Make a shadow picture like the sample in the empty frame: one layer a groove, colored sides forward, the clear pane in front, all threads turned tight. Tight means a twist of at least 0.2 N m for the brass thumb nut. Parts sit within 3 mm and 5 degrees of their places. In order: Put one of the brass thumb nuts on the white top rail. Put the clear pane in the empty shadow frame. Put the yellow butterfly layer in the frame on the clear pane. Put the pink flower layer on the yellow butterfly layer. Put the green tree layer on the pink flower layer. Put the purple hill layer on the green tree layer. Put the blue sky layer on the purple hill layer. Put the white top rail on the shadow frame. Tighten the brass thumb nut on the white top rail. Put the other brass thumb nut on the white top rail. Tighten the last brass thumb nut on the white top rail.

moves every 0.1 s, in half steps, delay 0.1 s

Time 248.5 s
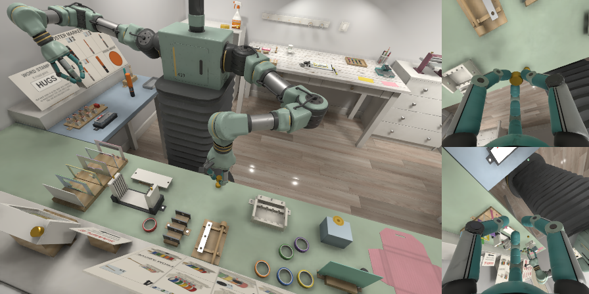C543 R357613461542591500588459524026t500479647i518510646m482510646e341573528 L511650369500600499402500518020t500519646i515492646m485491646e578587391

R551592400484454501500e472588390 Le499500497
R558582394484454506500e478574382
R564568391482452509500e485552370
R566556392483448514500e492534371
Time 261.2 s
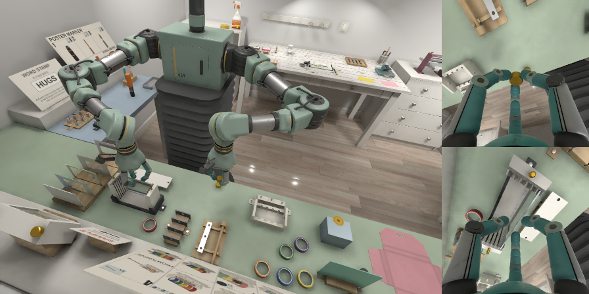C543 R434657370498600498530503595026t500479646i518511646m482511646e385587421 L511650369500600500402500518020t500519646i514492646m485491645e578587391

R467432509
R437438517
R405458524503500499500
R382480531
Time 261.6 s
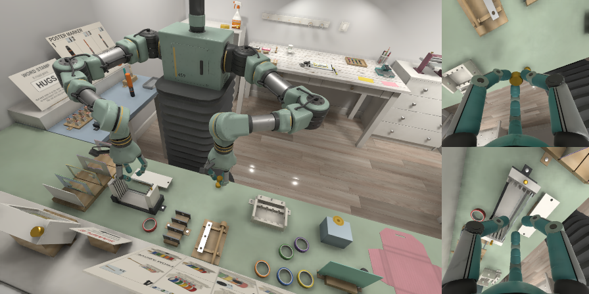C543 R428648371498600497530503595026t500479646i518511646m482511646e379581424 L511650369500600500402500518020t500519646i514492646m485491645e578587391

R370494533
R368496534501498498500
R368498534
R369498534
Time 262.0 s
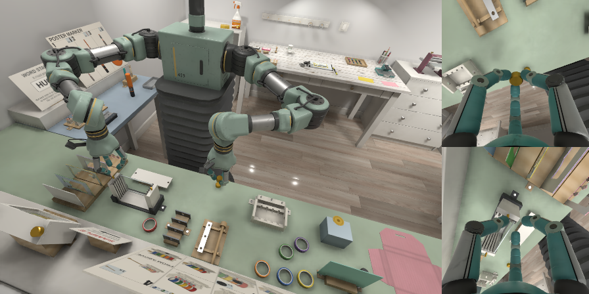C543 R408647375499600498529502596026t500479646i518511646m482511646e366579435 L511650369500600499402500518020t500519646i514492646m485491645e578587391

R369498534503498499500
R375504532
R383516529
R408528523
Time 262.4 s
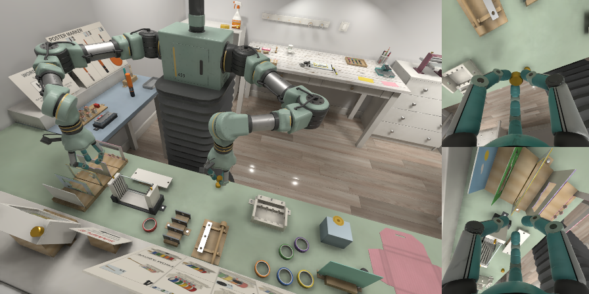C543 R387647380500600499528501596026t500479646i518511646m482511646e356579445 L511650369500600499402500518020t500519646i514492646m485491645e578587391

R442538515
R472534509
R491524505
hold
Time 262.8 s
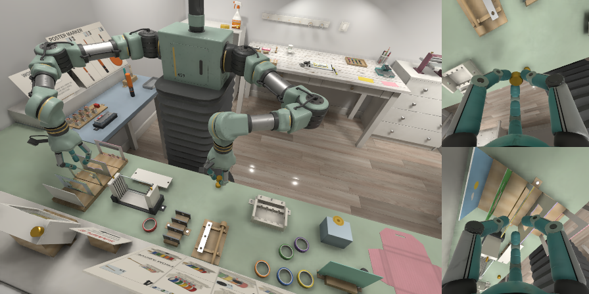C543 R378653382500600500528500596026t500479646i518511646m482511646e354582448 L511650369500600499402500518020t500519646i514492646m485491645e578587391

R501504503
hold
hold
hold
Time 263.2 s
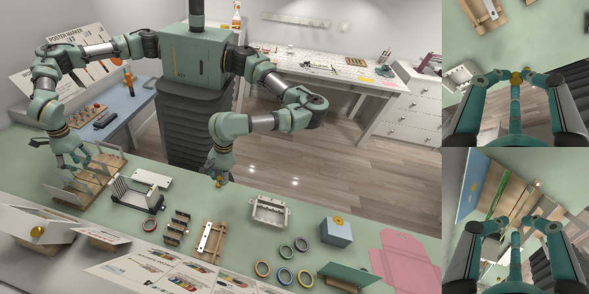C543 R377654382500600500528500596026t500479646i518511646m482511646e354583448 L511650369500600499402500518020t500519646i514492646m485491645e578587391

hold
hold
hold
R504496502
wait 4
R500510500t500505500i496498500m504497500
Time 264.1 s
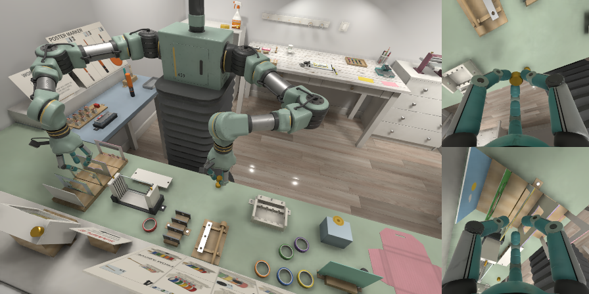C543 R378654382500600500528500596026t500479646i518511646m482511646e354583448 L511650369500600499402500518020t500519646i514492646m485491645e578587391

R500522500
R501530498t500505500i496498500
R503528499t500505500i496498500m504498500
R502520501t500505500i496498500m504498500
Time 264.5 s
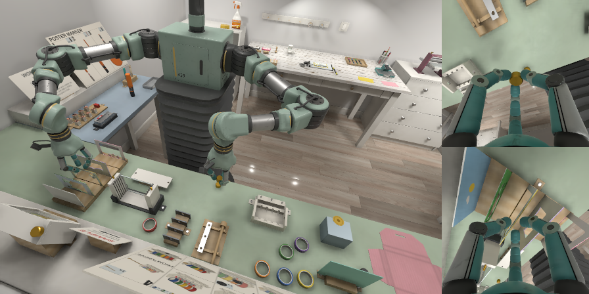C543 R378658382500600500528500596016t500485647i514508646m486508646e354585447 L511650369500600499402500518020t500519646i514492646m485491645e578587391

Rt500505500i496497500m504498500
Rt500505500i496497500m504497500
R501498503t500505500i496497500m504497500 Lt501490495m510507495
Rt500505500i495497500m504497500
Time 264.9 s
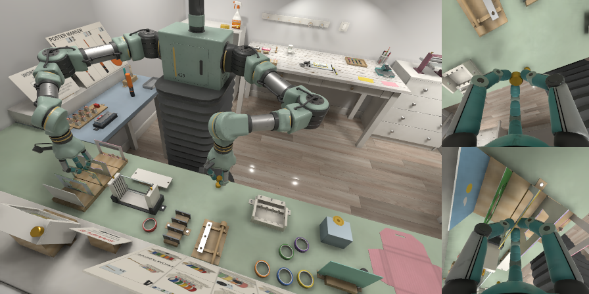C543 R378660382500600500528500596006t500490647i510506647m490506647e355586447 L511650369500600499402500518020t500519646i514492646m485491645e578587391

Rt500499500i495497500m500500499
Rt500499499i494496499m500500499
R501494503t500508496i493495495m508495495
R501476503t500518491i482489486m520488488
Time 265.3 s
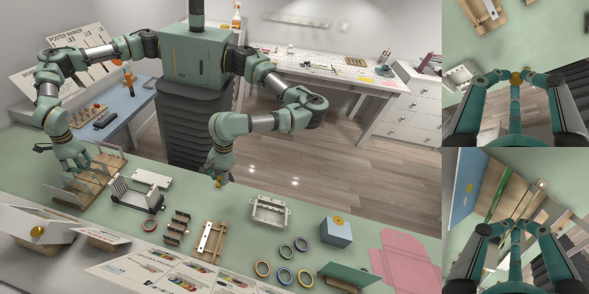C543 R378660382500600500528500596003t500489647i506504647m491505646e355586447 L511650369500600499402500518020t500519646i514491646m485490646e578587391

R501450503t500527484i473483475m529483477
R499418502t500527482i471482473m529482475
R501392503
R501376503
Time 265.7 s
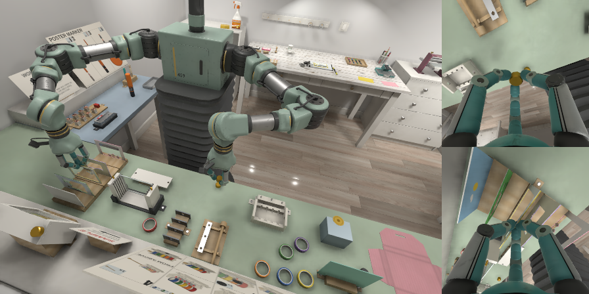C543 R378650382500600499528501596000t500493646i505504646m495504645e354580448 L511650369500600499402500518020t500519646i514491646m485490646e578587391

R501372503
R501386503
R501406503
R501438503
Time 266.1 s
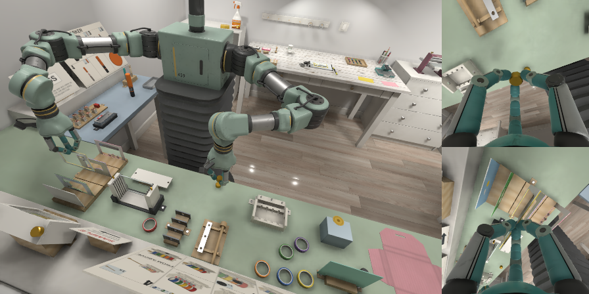C543 R378631382500600499528501596000t500493646i505504646m495504645e354569449 L511650369500600499402500518020t500519646i514491646m485490646e578587391

hold
hold
hold
hold
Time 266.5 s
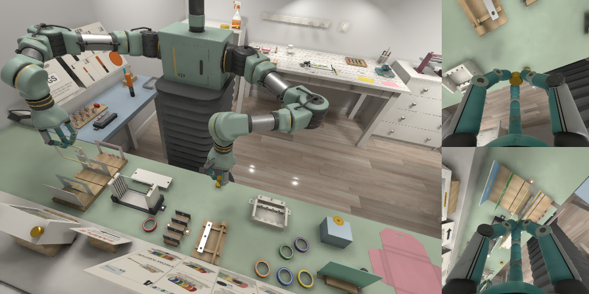C543 R378627382500600500528500596000t500493646i505504646m495504645e354567449 L511650369500600499402500518020t500519646i514491646m485490646e578587391

R519496498
R541496493
R571496484
R596496478498500499500
R614496473
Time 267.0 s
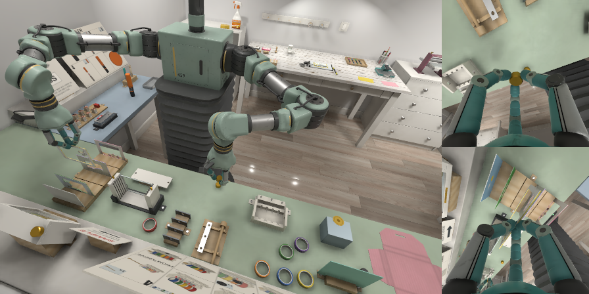C543 R385627380500600500528500596000t500493646i505504646m495504645e358567444 L511650369500600499402500518020t500519646i514491646m485490646e578587391

R624496471
R629496469496500498500
R631496470
R631496470496500500500
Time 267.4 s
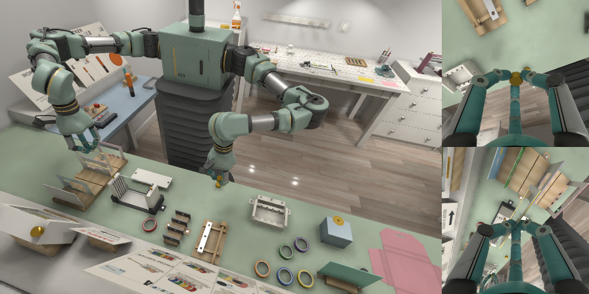C543 R404627375500600499528501596000t500493646i505504646m495504645e367567434 L511650369500600499402500518020t500519646i514491646m485490646e578587391

R629496469
R624502471496500500500
R613508475 Lt501491496i491505496
R583522483
